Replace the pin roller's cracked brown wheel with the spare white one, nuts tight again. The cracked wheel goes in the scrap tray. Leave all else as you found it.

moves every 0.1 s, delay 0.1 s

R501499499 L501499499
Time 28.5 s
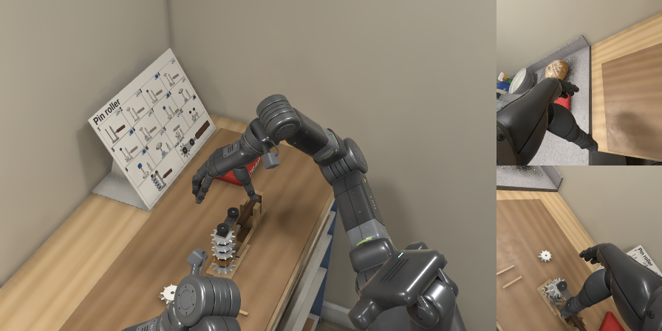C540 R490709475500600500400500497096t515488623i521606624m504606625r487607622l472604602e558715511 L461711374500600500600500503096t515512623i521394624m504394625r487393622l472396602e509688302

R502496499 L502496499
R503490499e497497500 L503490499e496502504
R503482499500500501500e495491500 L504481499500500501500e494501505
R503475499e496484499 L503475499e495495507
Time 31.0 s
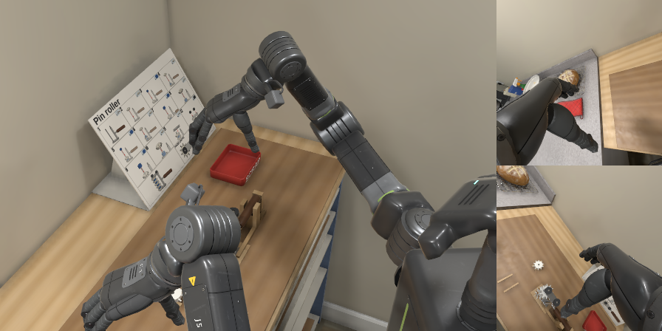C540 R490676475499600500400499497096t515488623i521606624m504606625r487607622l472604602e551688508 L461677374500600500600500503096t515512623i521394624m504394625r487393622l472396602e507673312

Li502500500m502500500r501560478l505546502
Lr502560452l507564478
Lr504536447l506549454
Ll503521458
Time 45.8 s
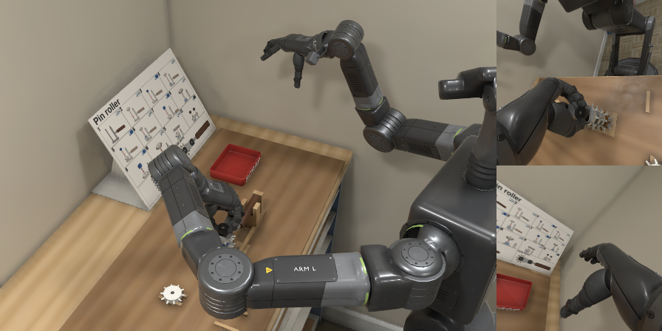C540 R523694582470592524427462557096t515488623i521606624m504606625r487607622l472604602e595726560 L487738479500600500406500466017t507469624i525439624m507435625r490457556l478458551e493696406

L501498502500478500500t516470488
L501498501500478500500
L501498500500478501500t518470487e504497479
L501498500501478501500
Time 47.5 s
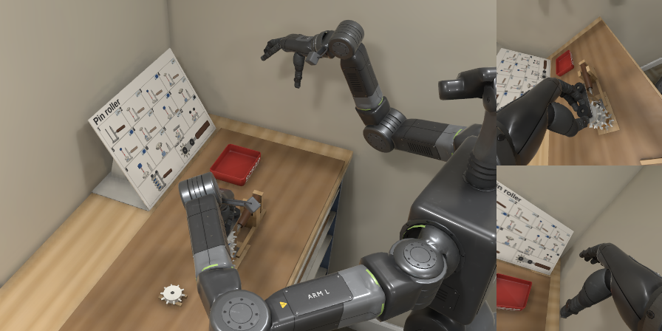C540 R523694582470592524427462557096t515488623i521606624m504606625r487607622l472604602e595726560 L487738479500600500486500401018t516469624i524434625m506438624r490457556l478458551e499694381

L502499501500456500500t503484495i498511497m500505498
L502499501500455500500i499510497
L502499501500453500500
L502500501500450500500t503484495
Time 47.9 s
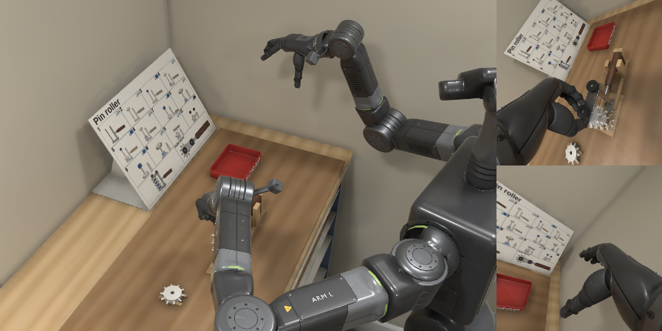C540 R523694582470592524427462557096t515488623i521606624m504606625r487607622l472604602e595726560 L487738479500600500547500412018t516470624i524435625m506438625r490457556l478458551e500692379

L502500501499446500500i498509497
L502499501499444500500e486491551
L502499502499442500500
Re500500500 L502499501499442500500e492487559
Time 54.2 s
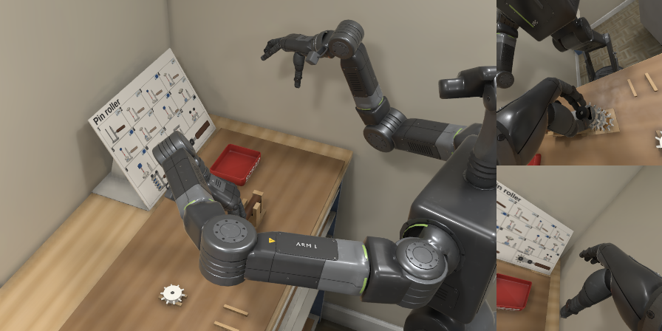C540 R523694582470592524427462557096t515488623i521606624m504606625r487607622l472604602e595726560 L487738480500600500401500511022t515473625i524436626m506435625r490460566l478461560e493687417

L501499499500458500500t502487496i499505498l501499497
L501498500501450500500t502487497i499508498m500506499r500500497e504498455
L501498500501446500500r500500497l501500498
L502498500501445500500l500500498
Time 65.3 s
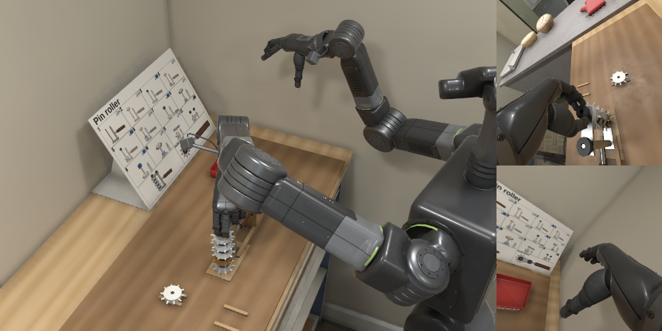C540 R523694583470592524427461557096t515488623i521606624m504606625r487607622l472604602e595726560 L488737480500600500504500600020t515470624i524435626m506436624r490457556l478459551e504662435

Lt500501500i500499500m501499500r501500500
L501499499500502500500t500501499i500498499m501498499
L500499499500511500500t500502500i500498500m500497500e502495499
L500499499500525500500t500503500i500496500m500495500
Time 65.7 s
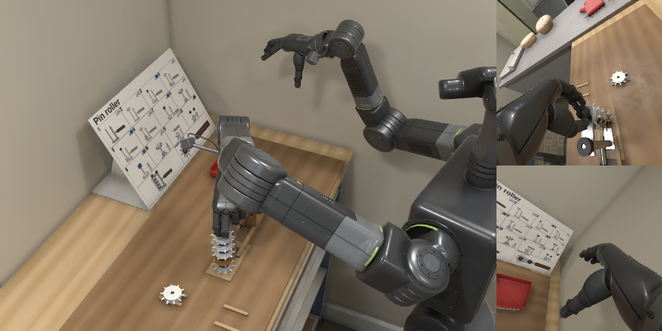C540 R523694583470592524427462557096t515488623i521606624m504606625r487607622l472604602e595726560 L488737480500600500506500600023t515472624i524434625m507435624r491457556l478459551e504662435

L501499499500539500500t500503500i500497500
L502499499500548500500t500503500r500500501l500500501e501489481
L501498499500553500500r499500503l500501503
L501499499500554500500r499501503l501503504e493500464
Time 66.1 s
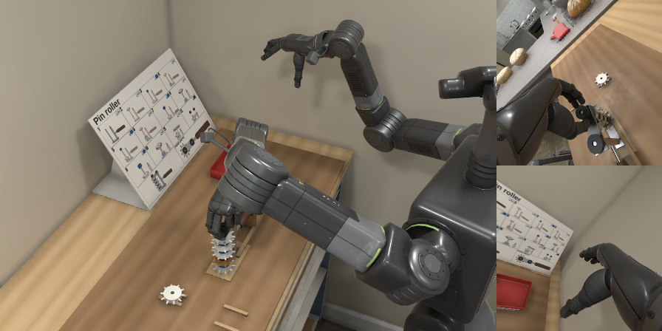C540 R523694583470592524427462557096t515488623i521606624m504606625r487607622l472604602e595726560 L487737480500600500552500585030t515475624i524430625m507431624r491457556l478459551e504658430

L501499500500554500500i500499500m500499501r500502507l501502505e489510456
L501500499500554500500t500501500r500501504l500501503e487519448
L500499499500555500500r500500504l500500502
L501499499501555500500r500500502l500500502
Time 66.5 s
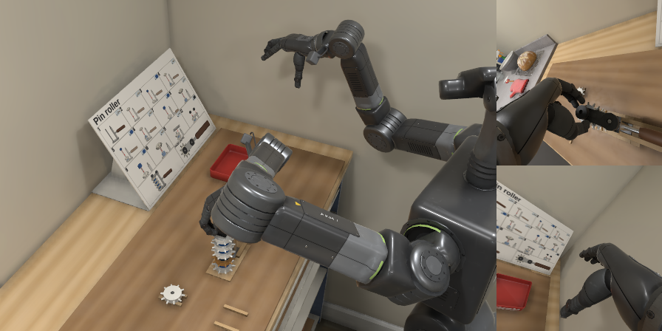C540 R523694583470592524427462557096t515488623i521606624m504606625r487607622l472604602e595726560 L488737480500600499597500525032t515476624i524429625m507430625r490459562l479461556e501661413

L501498500501555500500r500500502e498528440
L501499499500555500500r500500502l501500502
L500499499500552500500r500500502l501500502
L500499499501547500500r500501501
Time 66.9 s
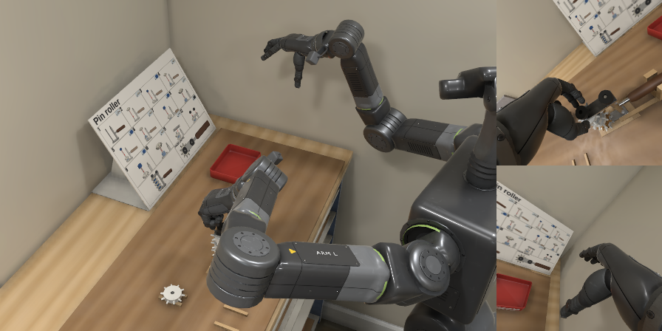C540 R523694582470592524427461557096t515488623i521606624m504606625r487607622l472604602e595726560 L488737480500600499586500449033t514477624i524429625m507429625r490459564l478461558e500671390

L501499500501543500500r500501501l500500501e506512476
L501499500501541499500
L500498501500540499500e499516492
L500499500500540499500
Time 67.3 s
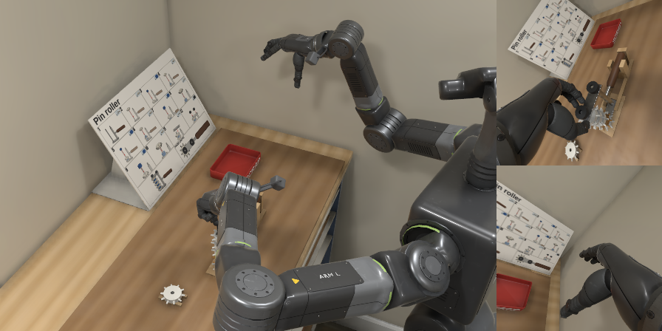C540 R523694582470592524427462557096t515488623i521606624m504606625r487607622l472604602e595726560 L488737480499600499539500408033t514477624i524429625m507429625r490460566l479461560e502677380

L500500500500541500500
L501499500501542500500
L501498500500547500500
L502499501500552500500
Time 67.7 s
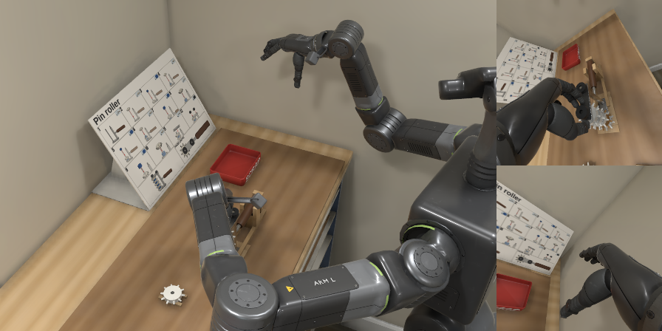C540 R523694582470592524427462557096t515488623i521606624m504606625r487607622l472604602e595726560 L487737479500600500483500401033t514477624i524429625m507429625r490460566l479461560e500683382

L502499501500555500500
L502499501500555500500e488504548
L501499500500556500500
L501499500499555500500e495499553
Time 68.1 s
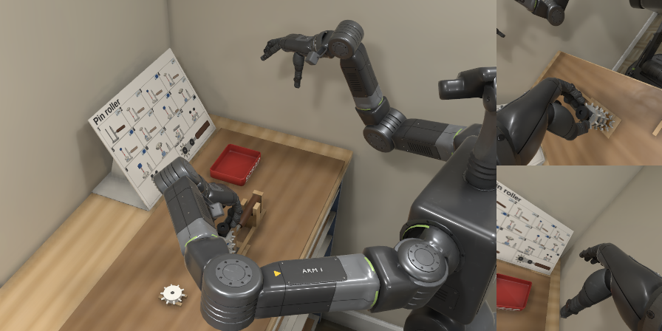C540 R523694582470592524427462557096t515488623i521606624m504606625r487607622l472604602e595726560 L487737480500600500421500439033t514477624i524429625m507429625r490460566l479461560e495687397

L502499500499549501500
L502498500499540501500
L501499499499526501500
hold
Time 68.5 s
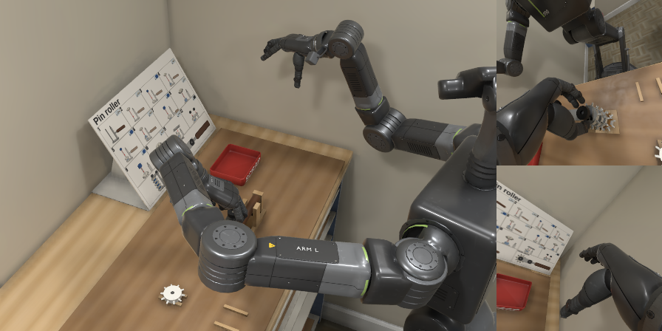C540 R523694583470592524427462557096t515488623i521606624m504606625r487607622l472604602e595726560 L487737480500600501400500503033t514477624i524429625m507429625r490460566l479461560e493687414

hold
hold
hold
Lt501496500i500504500m500505500
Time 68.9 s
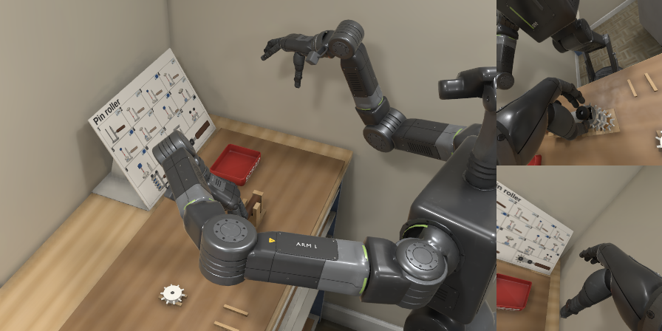C540 R523694582470592524427461557096t515488623i521606624m504606625r487607622l472604602e595726560 L487737480500600500401500513033t514477624i524429625m507429625r490460566l479461560e493687417

Lt501490500i500509500m500510500
L501498500500499500500t500489500i500511500m500510500
L501498500500496500500t500496499i499501500m500502499
L501499500500485500500t501492498i499501499m499502498r500500497l500499498e499498489
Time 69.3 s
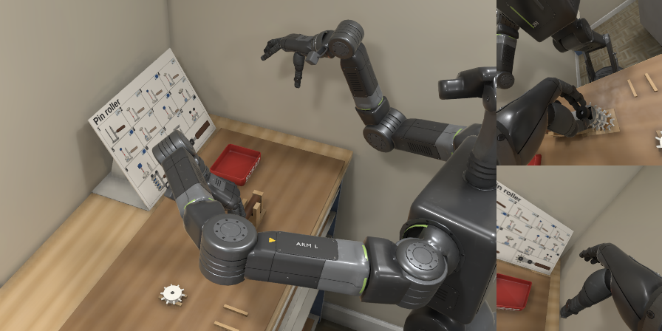C540 R523694582470592524427462557096t515488623i521606624m504606625r487607622l472604602e595726560 L487737480500600500401500512021t515472625i525436626m507436626r490460566l479461560e493687417

L501499500500472500500t502487496i498502498m499504497l501500497
L501499499500458500500t501488497i499504499r500500497
L502499499501449500500t502487497i499507499m500507498r500500497l501499497e504500452
L502498499501445501500t501487496i499508498r500500497l501500497
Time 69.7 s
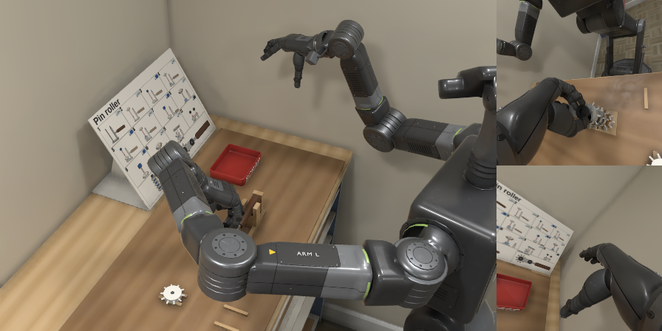C540 R523694583470592524427462557096t515488623i521606624m504606625r487607622l472604602e595726560 L487737480500600499405499467020t515470624i523434625m506436625r490460563l479461557e493687409

L502498500500446500500t502486496i499508498m500507498e510495452
L501498500501445500500r500500497l500500498
L501499500501446500500l500500498
L502498500501451501500e513487470
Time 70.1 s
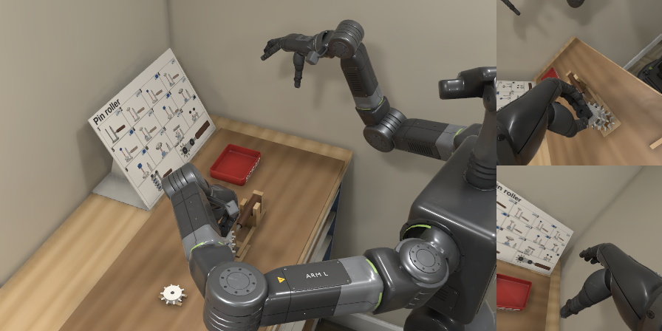C540 R523694582470592524427462557096t515488623i521606624m504606625r487607622l472604602e595726560 L487737480500600499455499411019t514470624i524435625m506437625r490460560l479461554e497685389

L502498500501456501500r500499498l500499498
L502498501501459500500
L502499501500460500500
L502499501500460500500r499499499l500499499e501494501
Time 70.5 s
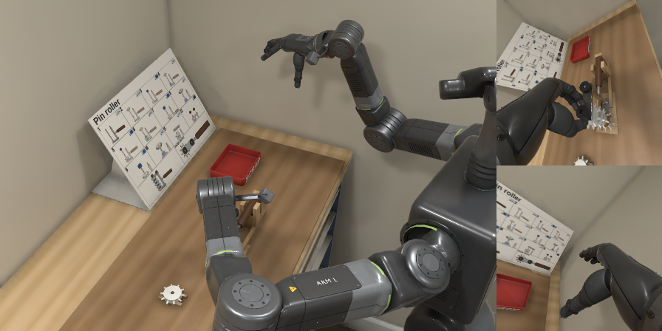C540 R523694582470592524427462557096t515488623i521606624m504606625r487607622l472604602e595726560 L487737479500600500515500401019t514470624i524435625m506437625r491459557l479460552e502681379

L502498501500459500500e497501507
L501498501500456500500
L501499501500452500500t504485496r500499499l500499500
L501498501499448501500
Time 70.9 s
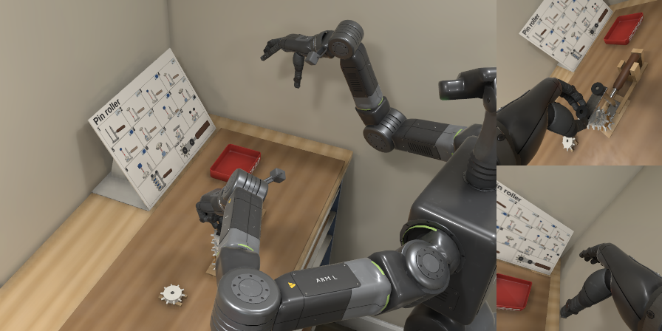C540 R523694582470592524427462557096t515488623i521606624m504606625r487607622l472604602e595726560 L487737479501600500568500427019t514470624i524436625m506437625r490458557l478459551e501680381

L501498501499446501500
L501499501499444501500e492483557
L501499501499443500500
L501498500499444500500
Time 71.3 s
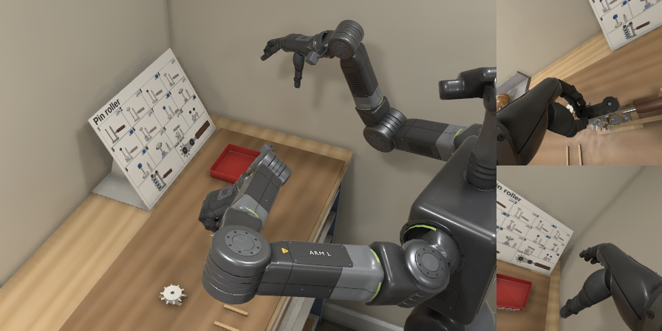C540 R523694582470592524427462557096t515488623i521606624m504606625r487607622l472604602e595726560 L487737480500600501600500493019t514470624i524435625m506437625r490458556l478458551e497674398

L502499500499444500500e502490553
L502499500498445500500e508482550
L502498500498445500500e513478547
L502498499499444500500e514481541
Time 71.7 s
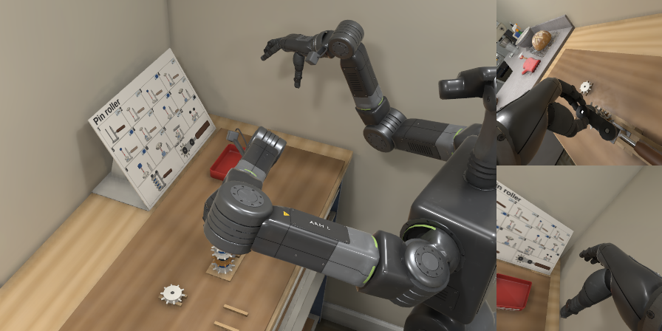C540 R523694582470592524427462557096t515488623i521606624m504606625r487607622l472604602e595726560 L487737480500600501575500566019t514470624i524435625m506437625r490458556l478458551e498669419

L501498499499447500500e510491532
L501498499499453500500e507497524
L501499499500464499500e509492519
L501498499500480499500
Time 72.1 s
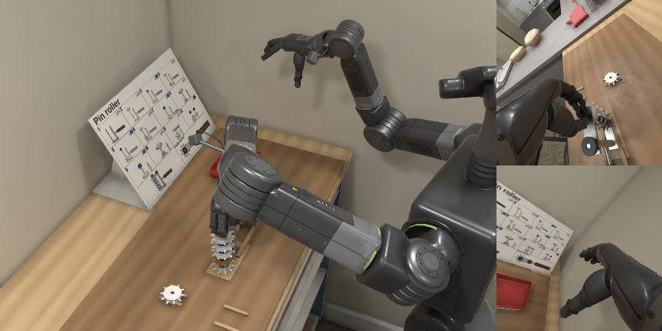C540 R523694583470592524427462557096t515488623i521606624m504606625r487607622l472604602e595726560 L487737480499600500516500599019t514470624i524435625m506437625r490458556l478458551e502665432

hold
hold
hold
Lt502490498i499505499m500504499
L501499499500501501500t500498500i500501500m500501500
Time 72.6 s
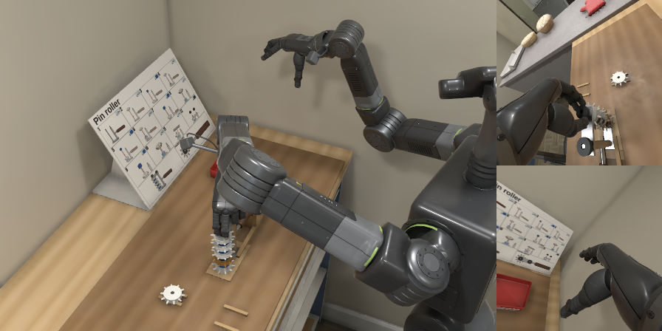C540 R523694583470592524427462557096t515488623i521606624m504606625r487607622l472604602e595726560 L487737480500600500505500600019t515470624i524435625m506437625r490458556l478458551e503663435

L501499499500502501500t500501500i500499500m500499500
L501499499500504500500t500501500i500499500m500499500
L501499499500515500500t500502500i500498500m500498500
L501499499500528500500t500502500i500497500m500497500e503490493
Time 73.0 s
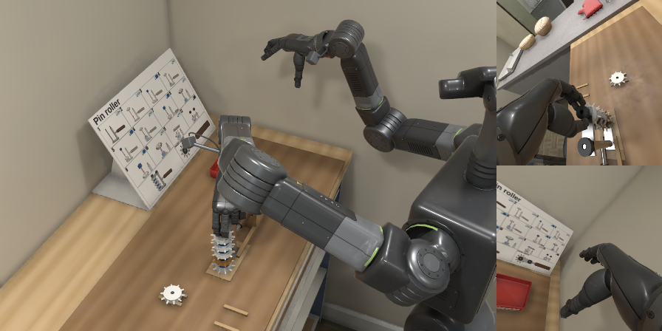C540 R523694583470592524427461557096t515488623i521606624m504606625r487607622l472604602e595726560 L487737480499600500509500600023t514472625i524434626m506436625r490458556l478458551e503662435

L501499499500542500500t500505500i500495500m500494500r500501502l500501501
L501499499500550500500m500494500r500503503l501502505
L501499499500554500500i500498500m500496500r500502506l500501503
L501498499500554500500t501501500r500501504l501502506e493502462
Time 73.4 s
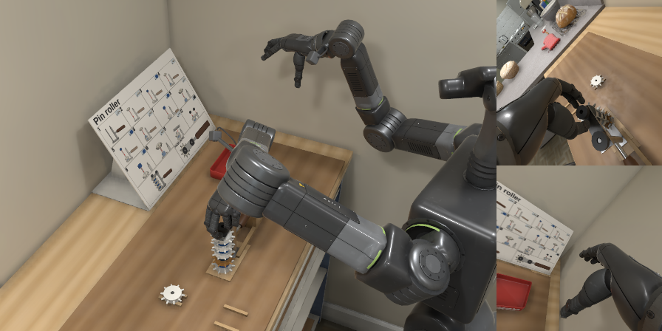C540 R523694583470592524427462557096t515488623i521606624m504606625r487607622l472604602e595726560 L487737480499600500565500576033t514477625i524429626m506430625r490460558l478460554e504658429

L501499500500555500500r500500503
L500499499500554500500r500500502e488521448
L500499499500555500500r500500502l500500502
L500499499500554500500r500500502
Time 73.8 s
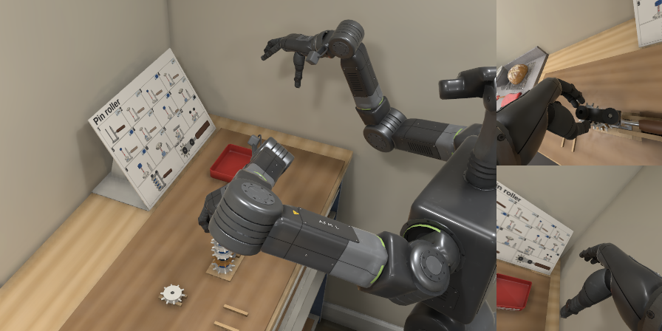C540 R523694583470592524427462557096t515488623i521606624m504606625r487607622l472604602e595726560 L487737480500600500600500509034t515477625i524429626m506429625r490460563l479461558e501661411

L501499499500555500500r500500502e503518445
L502499499500554500500r500500502
L501499499500549500500
L500499500501545500500e506516470
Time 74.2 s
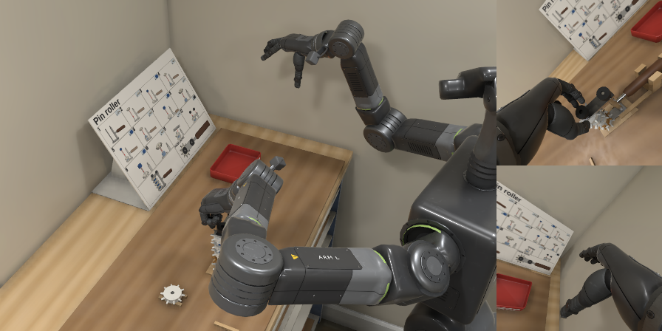C540 R523694582470592524427461557096t515488623i521606624m504606625r487607622l472604602e595726560 L488737480499600499578500437034t515477625i524429626m506429625r490460565l478461559e501670389

L500499500501542499500
L500499501501540499500
L500498501500539499500e496525493
L501499500500540500500e493530499
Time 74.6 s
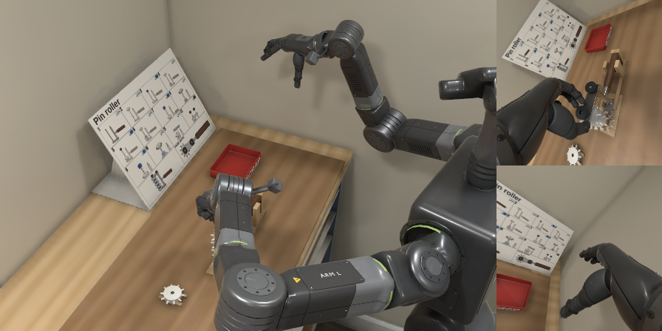C540 R523694582470592524427462557096t515488623i521606624m504606625r487607622l472604602e595726560 L487737480499600500530500405034t515477625i524429626m506429625r490460566l478461559e503675380

L501500499500543500500
L501499499500545500500
L501498500500549500500
L501499501500553500500
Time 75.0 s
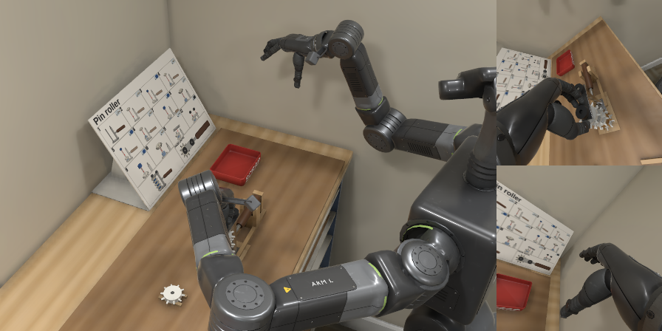C540 R523694582470592524427462557096t515488623i521606624m504606625r487607622l472604602e595726560 L487737479499600499470499405034t515477625i524429626m506429625r490460566l478461559e500685382

L502499501500555500500e487505544
L502499501500555500500
L502499501500555500500e493499551
L502500500499554500500
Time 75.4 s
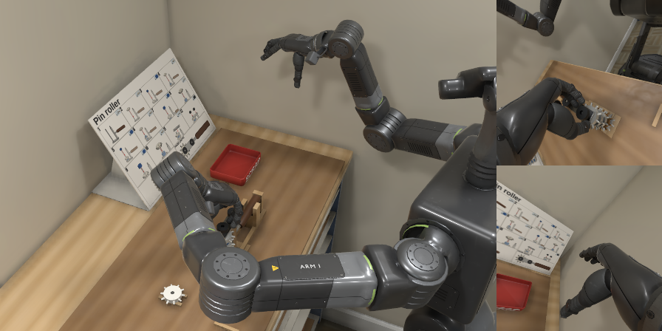C540 R523694582470592524427462557096t515488623i521606624m504606625r487607622l472604602e595726560 L487737480500600501412500452034t515477625i524429626m506429625r490460566l478461559e494687398

L501499500499547501500
L501499500499537501500e500498535
L501499499499521501500
L501498499499508501500
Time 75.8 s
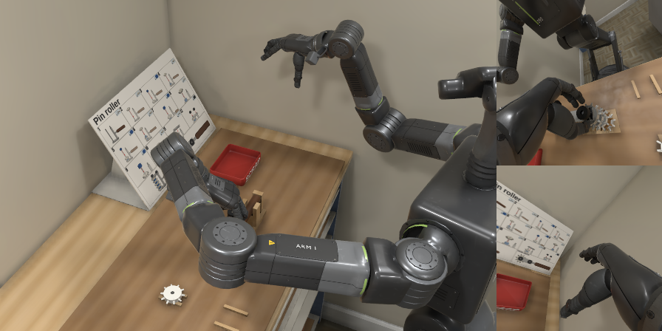C540 R523694583470592524427462557096t515488623i521606624m504606625r487607622l472604602e595726560 L487737480500600501401500511034t515477625i524429626m506429625r490460566l478461559e493687415

hold
hold
Lt500498500i500501500m500501500
L501500500t500493500i500507500m500506500
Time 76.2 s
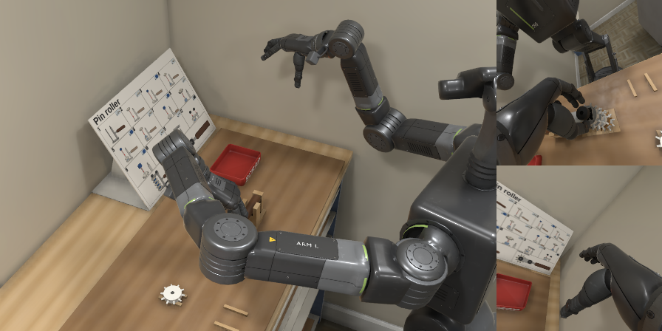C540 R523694582470592524427461557096t515488623i521606624m504606625r487607622l472604602e595726560 L487737480500600500401500514034t515477625i524429626m506429625r490460566l478461559e493687417

L501500499500499500500t500489500i500512500m500512500
L501500499500498500500t500495499i500503499m500502499
L501499499500496500500t501491497i499503498m500503498r500499498l501500498
L501499499500485500500t502484495i499505498m500503497r500500497
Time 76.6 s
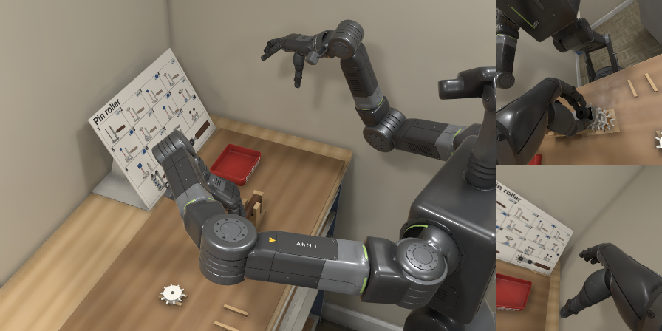C540 R523694583470592524427462557096t515488623i521606624m504606625r487607622l472604602e595726560 L487737480500600500401500512022t515472625i524435626m506435625r490460566l478461559e493687417

L501499500500471500500i499507498m500506498l501500497
L501498499500458500500i499508498r500500497e500500463
L501498499500450501500t502492498i499506498m500504499r500500497l500500498
L501498499501446501500t502491498l500500498e507497450
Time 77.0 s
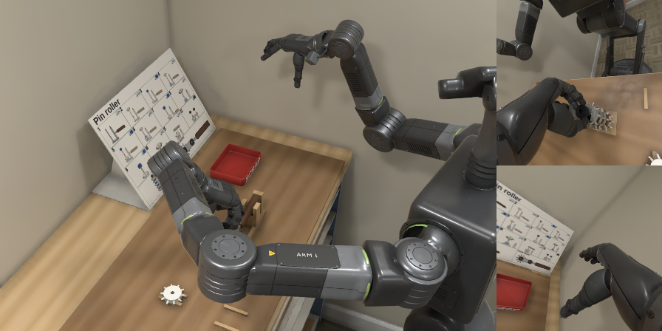C540 R523694582470592524427462557096t515488623i521606624m504606625r487607622l472604602e595726560 L487737479500600499405499468020t514469624i524435625m506435625r490460562l479461556e493688408

L502498500501445500500t503489497i499507498m500505498r500500497l500499498
L501498500501445500500t503487496m500506498l500499498e512494456
L501498500501446500500t503486496i498508498r500499497l500499498
L502498500501451501500l500499498e513487470
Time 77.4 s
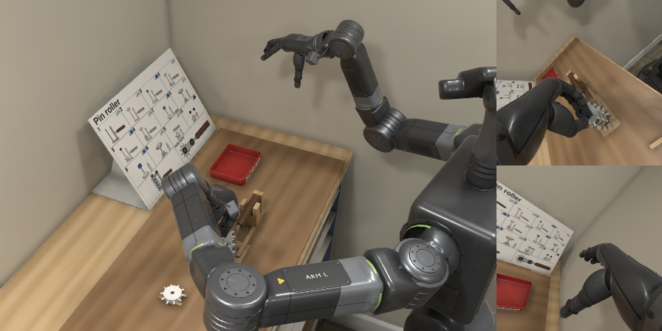C540 R523694582470592524427461557096t515488623i521606624m504606625r487607622l472604602e595726560 L487737479500600499455499411020t514470624i524435625m506435624r490460559l479460554e497686389

L502498501501456501500m499506498l500499498
L501498501501459500500r499499499
L501498501501460500500
L502498500500460500500
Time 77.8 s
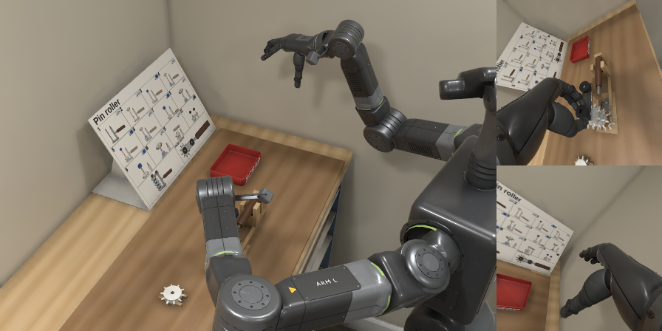C540 R523694582470592524427462557096t515488623i521606624m504606625r487607622l472604602e595726560 L487737479500600500515500401019t514470624i523435625m506436624r490459557l478459552e501682379

L502498500500458500500t503486496r500499499e497501507
L501498501500455500500e492507515
L501499501500451501500
L501498501500449501500
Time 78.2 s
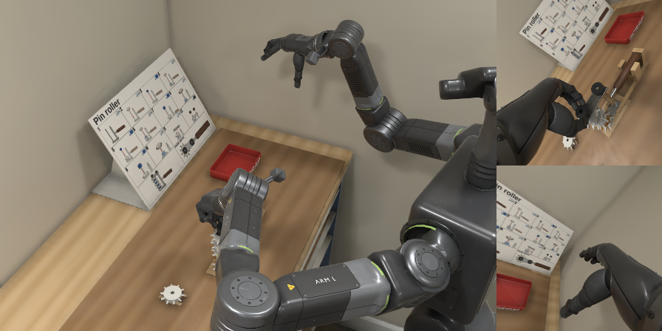C540 R523694582470592524427462557096t515488623i521606624m504606625r487607622l472604602e595726560 L487737479500600500568500427019t515470624i523435625m506436624r490458556l478459551e501681381

L501498501500446501500e490483548
L501498500500445500500
L501498500499444500500e496481557
L501498500499443500500
